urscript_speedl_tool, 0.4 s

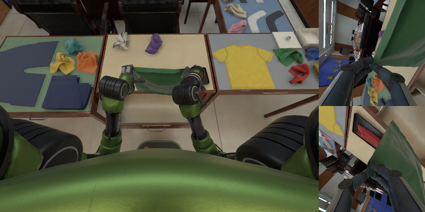R 142 541 392, 0 74 68, -70 48 -52, 0, tips 0 -5 146, 12 3 148, -12 3 147. L -145 534 404, 0 35 94, 18 92 -34, 0, tips 0 4 146, 12 -4 147, -12 -5 147. Base. Head 0 69. Camera 1638, 0 93 36, 100 0 0

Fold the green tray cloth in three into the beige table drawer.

speedl(in_tool([0.000, 0.000, 0.000, 0.00, 0.00, 0.00]), a=5) # right
rq_move(255) # right
set_thumb([0.000, 0.000, 0.000]) # right
set_index([0.000, 0.000, 0.000]) # right
set_middle([0.000, 0.000, 0.000]) # right
speedl(in_tool([0.000, 0.000, 0.000, 0.00, 0.00, 0.00]), a=5) # left
rq_move(255) # left
set_thumb([0.000, 0.000, 0.000]) # left
set_index([0.000, 0.000, 0.000]) # left
set_middle([0.000, 0.000, 0.000]) # left
set_base([0.000, 0.000, 0.000])
set_head([0.00, 0.00])
